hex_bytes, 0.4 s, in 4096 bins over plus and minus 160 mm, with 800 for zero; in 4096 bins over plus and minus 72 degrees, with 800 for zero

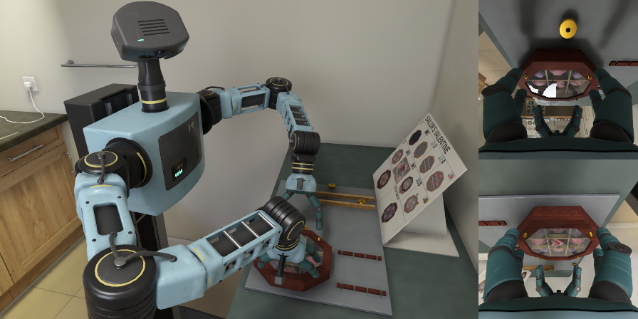R 93 581 615, 13 89 44, -96 0 28, 112, tips 18 -65 131, 19 63 132, -19 66 131, -19 -66 131. L 139 580 771, -13 89 -44, 96 0 -28, 105, tips 19 61 131, 19 -61 131, -19 -61 131, -19 60 131. Base. Camera 662, -2 44 90, 100 4 0

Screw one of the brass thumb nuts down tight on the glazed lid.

7F180D7D58008008001D680088C7FF8007727FF80076780680089C8018307E17178188138640D1800800800800800800800800800800800800800800800
